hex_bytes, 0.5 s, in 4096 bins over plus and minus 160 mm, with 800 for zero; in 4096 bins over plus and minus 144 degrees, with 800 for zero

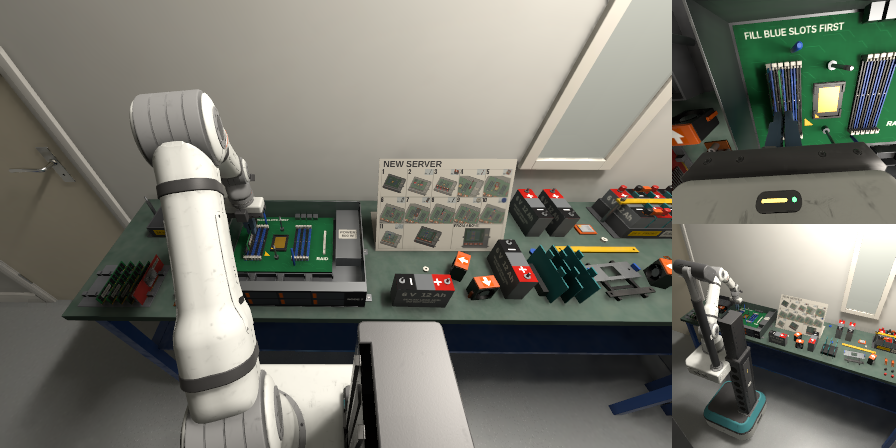R -272 659 613, 0 100 -1, 100 0 -1, 3. Base. Head -90 46. Camera 737, 0 72 70, 100 0 0

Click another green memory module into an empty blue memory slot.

7FD807874800800800FFF800800800800800
